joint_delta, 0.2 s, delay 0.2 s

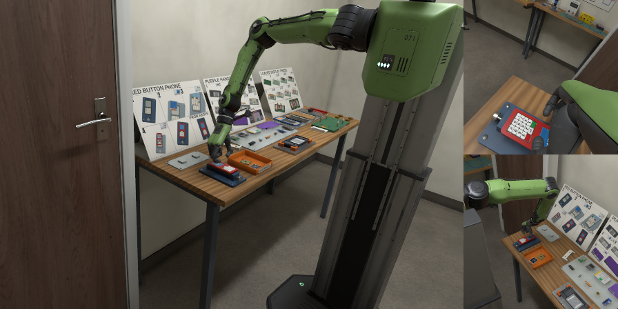R joints -63 81 91 12 81, 232 -469 67, -15 17 -97, 98 12 -13, 22, tips 16 21 107, 16 73 108, 6 44 74, -10 40 66. Torso joints 830. Base. Camera 1046 276 584, -69 -60 -40, -68 72 10

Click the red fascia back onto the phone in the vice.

R492554456634591548t500467516i499533515m500500500r500500500 T499 B500500500
